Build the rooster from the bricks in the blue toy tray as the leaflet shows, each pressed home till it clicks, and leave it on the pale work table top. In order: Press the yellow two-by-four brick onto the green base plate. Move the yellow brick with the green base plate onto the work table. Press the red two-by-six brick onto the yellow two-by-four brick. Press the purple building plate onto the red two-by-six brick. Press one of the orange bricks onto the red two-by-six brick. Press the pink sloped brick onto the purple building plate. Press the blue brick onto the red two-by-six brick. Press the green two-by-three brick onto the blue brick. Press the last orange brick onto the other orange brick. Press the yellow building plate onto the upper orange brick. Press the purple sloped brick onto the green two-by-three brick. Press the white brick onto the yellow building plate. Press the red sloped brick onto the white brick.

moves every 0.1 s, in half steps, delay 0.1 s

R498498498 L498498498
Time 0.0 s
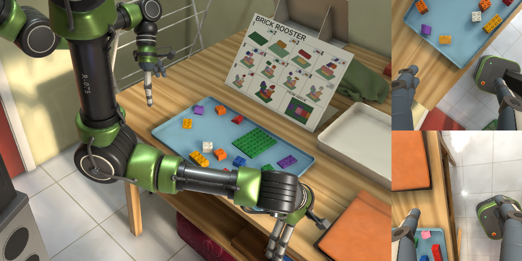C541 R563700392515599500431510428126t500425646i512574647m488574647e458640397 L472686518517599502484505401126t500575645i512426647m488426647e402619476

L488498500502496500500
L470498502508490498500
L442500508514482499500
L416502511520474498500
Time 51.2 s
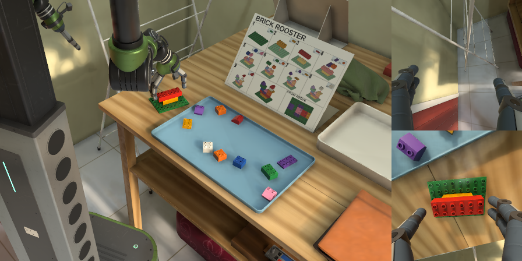C541 R480719562502600504413504451109t500436645i512562647m488562646e462640468 L381687605515574565557547433126t500575645i512426647m488426647e358639494

R500478498
hold
hold
hold
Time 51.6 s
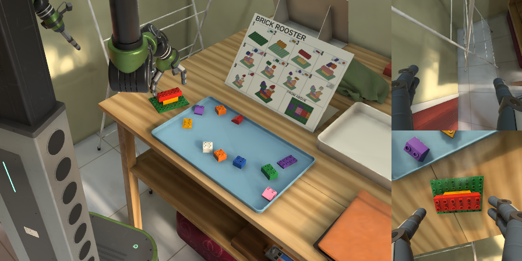C541 R480717562502600504413504451109t500436645i512562647m488562646e462640467 L381687605515574565557547433126t500575645i512426647m488426647e358639494

hold
Rt500499500i500502500m500502500
Rt500495501i500505501m500505501
Rt500491500i500509500m500509500
Rt500491500i500509500m500509500
Rt500494500
Rt500497500m500503500
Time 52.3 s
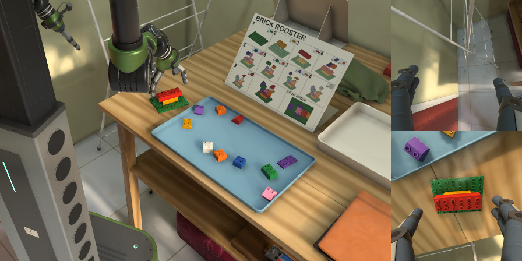C541 R480717562502600504413504451126t500427645i512573647m488572646e462640468 L381687605515574565557547433126t500575645i512426647m488426647e358639494

hold
hold
R510492490t500504500i500496500m500495500
R524488479t500512500i500488500m500488500
R545488462502502500500t500512500m500488500
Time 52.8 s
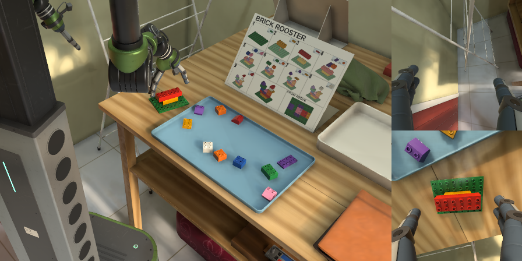C541 R481716561502600504413504451122t500430646i512569647m488569647e462640466 L381687605515574565557547433126t500575645i512426647m488426647e358639494

R561494451504502499500t500511500i500490500m500489500
R566498444513506495500t500511500i500490500m500489500
R564502444523512491500t500511500i500489500m500489500
R566504442538518486500t500511500i500490500m500489500
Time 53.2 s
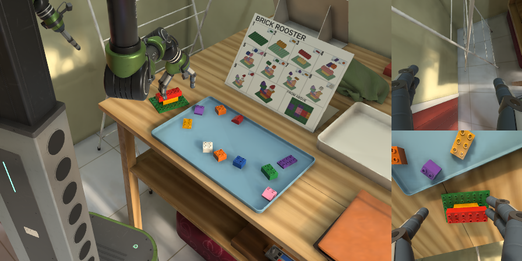C541 R492715553504599510412508454093t500444646i512555647m488554647e461640457 L381687605515574565557547433126t500575645i512426647m488426647e358639494

R573504436547524480500t500510499i500490499m500489498
R581506426554532475500t500511495i500489496m500488494
R588508419560538472500t500511490i500489492m500488489
R595512415559544470500t500514485i500487486m500487486
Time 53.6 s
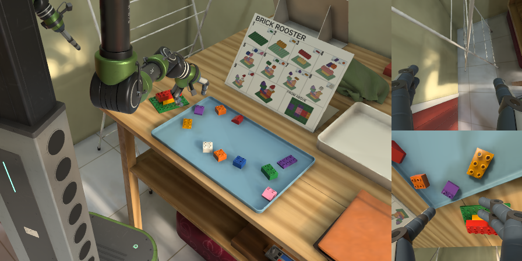C541 R505716543520591535408529475065t500458642i512541643m488539641e455637442 L381687605515574565557547433126t500575645i512426647m488426647e358639494

R598512413555548470500t500512488i500488487m500490489
R601512414548552476500t500503500i500499500m500499500
R605510413541556481500t500508497i500495499m500495498
R609510414531558490500t500499500i500501500m500501500
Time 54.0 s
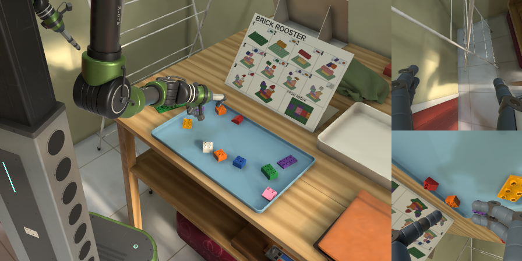C541 R522718529543575550411544512048t500468634i512534636m488532634e448636440 L381687605515574565557547433126t500575645i512426647m488426647e358639494

R611510414520560500500t500508494i500493495m500494496
R615510413509560514500t500514491i500487492m500488494
R617510413502560528500t500500499i500498498m500499499
R617508415494560540500t500495501i500502499
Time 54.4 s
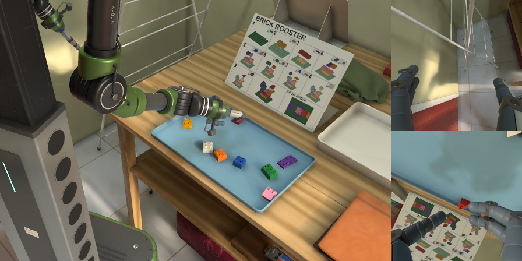C541 R541720515555574540418537544027t500479626i512523629m488523629e446637449 L381687605515574565557547433126t500575645i512426647m488426647e358639494

R616508417488558551500
R613508422485554558500
R608508427483548565500
R602508430483542569500m500501500
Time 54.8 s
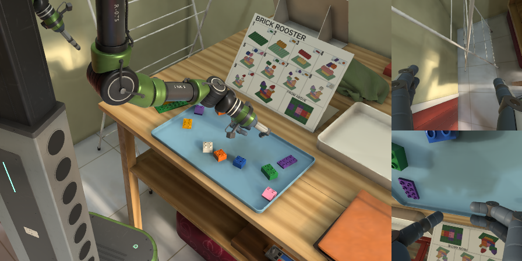C541 R559722501539590519427518566041t500470629i512529630m488528631e457640462 L381687605515574565557547433126t500575645i512426647m488426647e358640494

R595508436483536569500
R582506442486530562500
R568504451488524551500
R557504458491516537500
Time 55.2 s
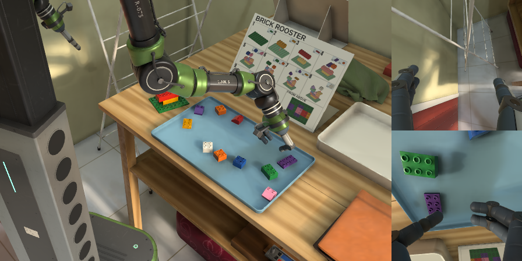C541 R573724491508599507438499578041t500470629i512529630m488529631e482638472 L382687605515574565557547433126t500575645i512426647m488426647e358639494

R549506461493510524500
R538510468497506513500
R528512476
R515510485
